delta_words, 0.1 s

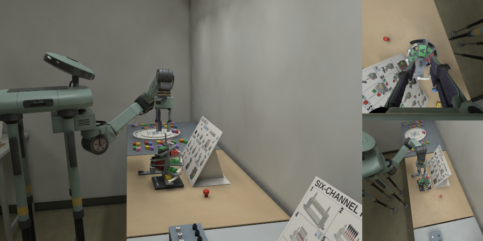R -90 340 1499, -4 99 -14, -96 0 29, 35. Base. Camera 1478, 0 20 98, 100 2 0

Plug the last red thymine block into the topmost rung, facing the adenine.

R right 13 up 11 away 56 ccw 12 B500500500
